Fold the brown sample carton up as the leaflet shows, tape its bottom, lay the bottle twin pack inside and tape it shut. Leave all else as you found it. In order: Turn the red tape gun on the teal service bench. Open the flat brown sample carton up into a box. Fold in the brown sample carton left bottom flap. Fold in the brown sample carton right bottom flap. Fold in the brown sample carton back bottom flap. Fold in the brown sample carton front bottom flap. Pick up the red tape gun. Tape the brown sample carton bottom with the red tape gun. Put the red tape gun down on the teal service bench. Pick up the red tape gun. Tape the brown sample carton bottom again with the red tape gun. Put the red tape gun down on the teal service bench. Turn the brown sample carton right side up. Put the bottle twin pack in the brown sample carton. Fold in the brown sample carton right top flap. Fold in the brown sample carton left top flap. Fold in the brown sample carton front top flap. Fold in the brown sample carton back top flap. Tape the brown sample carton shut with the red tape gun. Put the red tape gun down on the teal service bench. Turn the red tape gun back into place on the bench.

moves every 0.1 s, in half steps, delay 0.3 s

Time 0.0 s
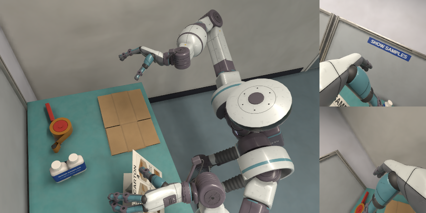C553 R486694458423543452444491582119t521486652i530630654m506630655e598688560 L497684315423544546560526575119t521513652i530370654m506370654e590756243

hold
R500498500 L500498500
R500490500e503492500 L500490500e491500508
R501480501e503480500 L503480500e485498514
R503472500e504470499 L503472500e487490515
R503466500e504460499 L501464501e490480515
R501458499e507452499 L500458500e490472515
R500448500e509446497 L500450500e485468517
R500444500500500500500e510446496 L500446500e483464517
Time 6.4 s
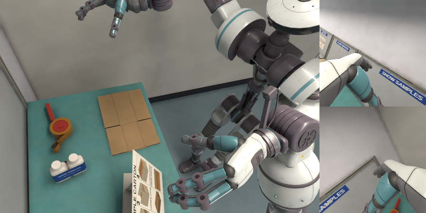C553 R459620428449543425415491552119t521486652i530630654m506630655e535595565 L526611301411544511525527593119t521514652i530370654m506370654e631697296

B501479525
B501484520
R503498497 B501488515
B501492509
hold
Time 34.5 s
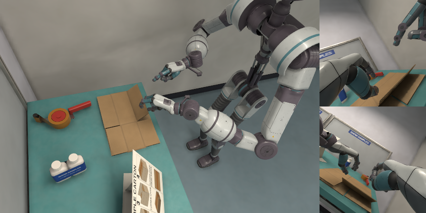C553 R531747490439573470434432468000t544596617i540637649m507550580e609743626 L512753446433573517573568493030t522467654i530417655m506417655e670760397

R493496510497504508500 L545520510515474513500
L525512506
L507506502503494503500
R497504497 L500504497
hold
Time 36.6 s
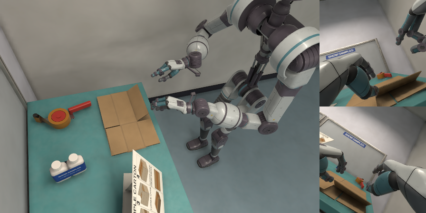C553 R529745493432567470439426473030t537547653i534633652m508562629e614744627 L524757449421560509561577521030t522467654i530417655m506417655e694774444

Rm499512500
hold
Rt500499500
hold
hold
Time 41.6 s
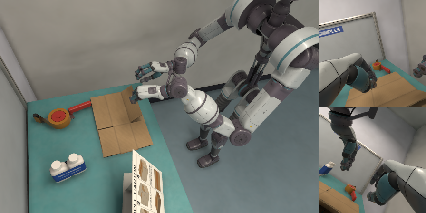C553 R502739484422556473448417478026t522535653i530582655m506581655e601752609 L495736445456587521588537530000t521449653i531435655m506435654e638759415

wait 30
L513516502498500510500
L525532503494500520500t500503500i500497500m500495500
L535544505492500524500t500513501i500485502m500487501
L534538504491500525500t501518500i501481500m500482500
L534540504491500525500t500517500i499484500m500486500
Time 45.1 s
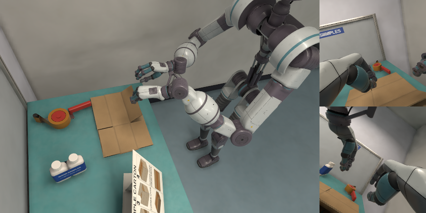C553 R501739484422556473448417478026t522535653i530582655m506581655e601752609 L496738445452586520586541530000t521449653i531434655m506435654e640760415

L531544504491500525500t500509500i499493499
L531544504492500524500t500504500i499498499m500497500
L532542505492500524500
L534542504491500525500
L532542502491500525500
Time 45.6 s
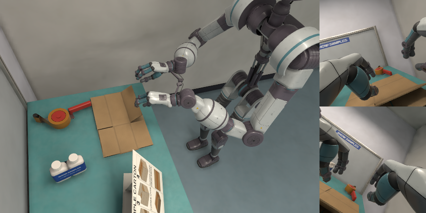C553 R501739484422556473448417478026t522535653i530582655m506581655e601752609 L504748445435574513575561526033t521469653i530415655m506415654e661768420

L532544502491500525500
L528544504492500524500
L514544503494500520500
L494540503495500515500
L470540503
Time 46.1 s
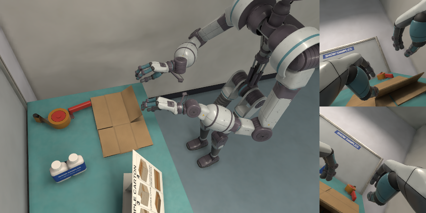C553 R502739483422556473448417478026t522535653i530582655m506581655e601752609 L512757446420560509560577520034t521469653i530415654m506415654e680772431

L452538504t500497500i500501500m500501500
L449532504t500494500i500504500m500505500
L457528505t500494500i500504500
L477516502t500495500i500504500m500505500
L492504500t500496500i500504500m500505500
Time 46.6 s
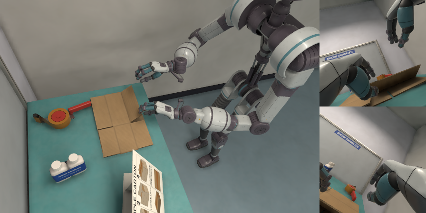C553 R502739484422556473448417478026t522535653i530582655m506581655e601752609 L506767447415552507553583518032t521468653i530415654m506415654e681774444

Lt500496500i500504500m500505500
Lt500495500i500505500m500505500
Lt500495500i500505500m500505500
Lt500495500i500505500m500505500
Lt500495500i500505500m500505500
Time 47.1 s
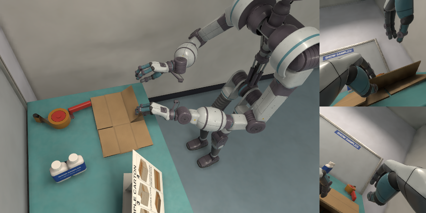C553 R502739484422556473448417478026t522535653i530582655m506581655e601752609 L502770447415553507553583518017t521460653i530422654m506424654e675774446

Lt500495500i500505500m500505500
Lt500495500i500505500m500505500
L500496500500500497500t500497500i500505500m500500499
L497472500505500487500t500498499i500502500m500502499
L493444498509500478500t501486495i500507497m500505498
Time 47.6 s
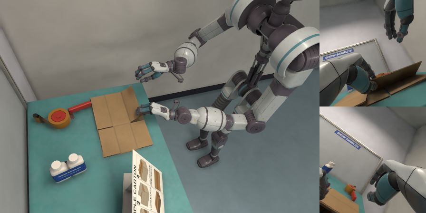C553 R502739484422556473448417478026t522535653i530582655m506581655e601752609 L502770447415553507553583518002t522453654i530430655m506431655e675774446

L493424496511500471500t503474489i499514493m500509496
L494428497511500468500t504467485i499520491m501511495e447476401
L487430495511500468500
L480430494511500468500
L475430494511502468500
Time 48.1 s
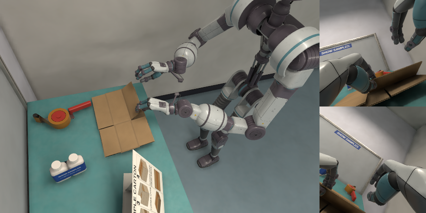C553 R501739483422556473448417478026t522535653i530582655m506581655e601752609 L501759447425565510566572523000t521450653i530433654m505432654e671772433

L470432492511502468500
L466434488511500468500
L468440486511500471500
L479460492506500480500
hold
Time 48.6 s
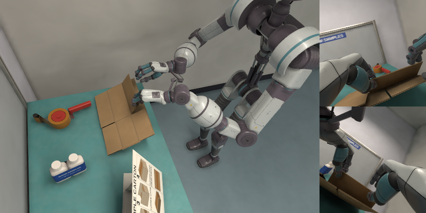C553 R501739484422556473448417478026t522535653i530582655m506581655e601752609 L496743446446582518583548529000t522450653i530433654m506432655e650764417

hold
hold
hold
hold
L499502499
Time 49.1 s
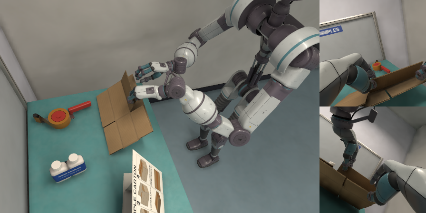C553 R502739484422556473448417478026t522535653i530582655m506581655e601752609 L493736444456587521588537530000t522450653i530433654m506432655e636758414

L497502497
L499500499
hold
hold
R482520495499504501500 L500500500
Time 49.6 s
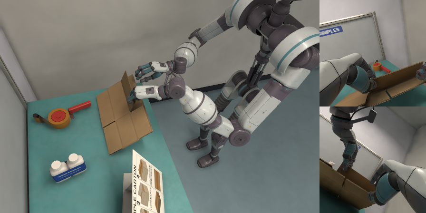C553 R501739484422556473448417478026t522535653i530582655m506581655e601752609 L493736444455587521588538530000t522450653i530433654m506432655e636758414

R463538491499508501500
R454544486e494518464
R454534486e485506473
R470522492
R489506497
hold
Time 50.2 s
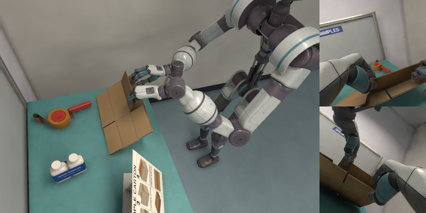C553 R496745482420555475448417480026t522535653i530581655m506581655e601755604 L493736444455587521588538530000t522450653i530433654m506432655e636758414

Rt500502500i500497500m500497500
Rt500506500i500493500m500494500
Rm500494500
Rt500505500i500493500m500494500
Rt500505500i500493500m500494500
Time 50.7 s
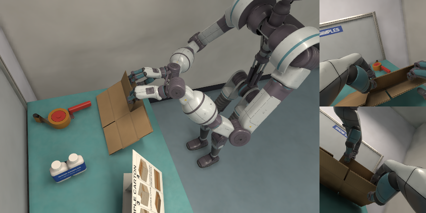C553 R492748481420555475448417480025t522536653i530581655m506580655e600755602 L493736444455587521588538530000t522450653i530433654m506432655e636758414

Rt500505500i500493499m500493499
Rt499505500i500493499m500493499
Rt499505500m500494500
Rt500501500i500499500m500499500
R497496500t501512495i500493497m500497497
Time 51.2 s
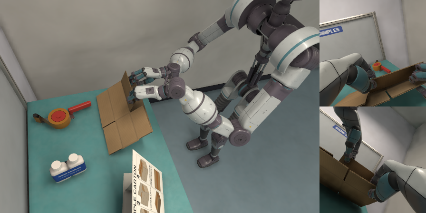C553 R492748481420555475448417480005t522544653i530570655m506570655e600755602 L493736444455587521588538530000t522450653i530433654m506432655e636758414

R496492498t503524490i499485493m501493495
R496492498t504532485i499480490m501490494
Rt504530487i499481491
Rm501490495
hold
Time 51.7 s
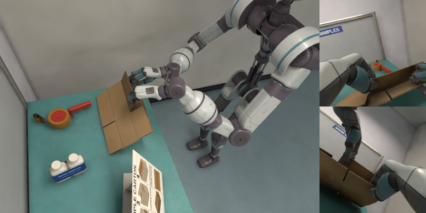C553 R491747481420555475448417480000t522547653i530566654m506567654e599755602 L493736444455587521588538530000t522450653i531433654m506432655e636758414

R497496500501498499500 L499498499501500499500
R487480498510492493500 L487484495502500496500
R476460495520484486500 L475466491503500492500e454472483
R469446494526480484500 L466456488504500490500e442454462
R469448494527478482500 L466460488503500489500e443446449
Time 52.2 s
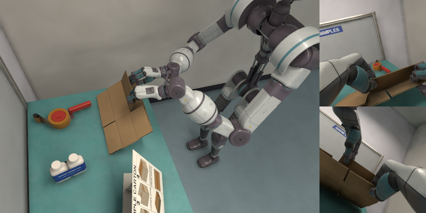C553 R491747481421556475448417480000t520548652i525565654m506566654e598755602 L493736444456587521588537530000t522450653i531433654m506432655e636758414

R473450492529478481500 L468460486503500489500e444450462
R475446491529476481500t505530487i504479491m500492496 L471456487503500489500
R478452491527474482500 L476458484504498490500t504470486i498520490m500511494
R479458490524472485500 L482464481503496492500
R485466484522470488500 L489472474502492493500
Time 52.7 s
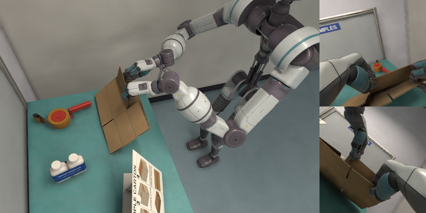C553 R484736479433570477443431455000t521548653i525566654m507565653e575735611 L485727442463590523590529531000t522450653i531433654m506432655e623748406

R489470480519468491500 L498476466502488493500
R492474480519466491500i504477490m500494498 L504476463502488493500
R492474480519464491500 L504478463502486493500
R488474481519464493500 L504478463500486494500
R486476480517464492500 L502480462502486493500
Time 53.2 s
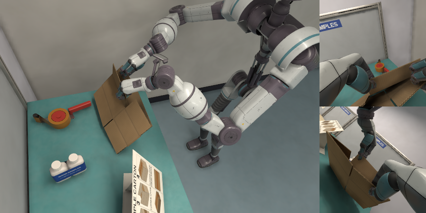C553 R480727475446582479451449429000t521548653i525567654m506564653e556711614 L481719437469592525591521537000t521450653i525432654m505433654e614741405

R485474478517464492500 L502482462502488493500
R485472478517466492500t501530486i500477489m501496497 L502482462502488493500
R485472478517466492500 L502482462502486493500
R484472477517464492500 L502482462503486494500
R482470475517462492500t496530486i494481491e463454452 L502482462503488494500t504471487i504522490
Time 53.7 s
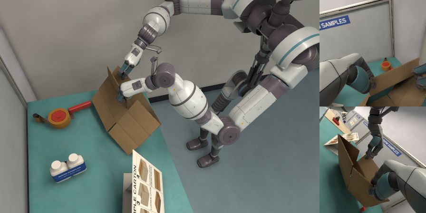C553 R478722469458588477473464411000t523548653i528568655m506563653e545692612 L482713428472593524587514547000t521450652i525432654m505433654e610737403

R482474475516462493500e465464445 L501482463503488494500
R482474475516464493500 L501484463502488493500
R485480478517464492500i498478490 L501488463502492493500
R489484483519464493500 L498492463504498493500
R496492487519466493500 L495500463507504490500
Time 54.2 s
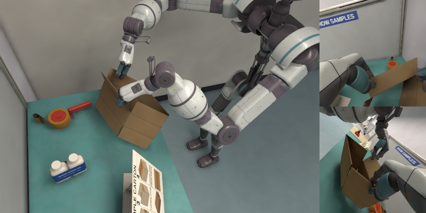C553 R474716464470593479500478402000t524549652i530568655m506564653e536680601 L483708418474593525582508557000t521449652i525431654m505433654e607733401

R500498489520468492500t498529487i495480491 L494508464507508487500
R502500490519468491500 L492510463507508487500t503472487i504524489m501510495
R500500492519466491500 L491510464506510489500
R499502493517466489500 L491512464506510489500
R495500491516466488500e482476420 L491514464506510489500t501472488i501523490
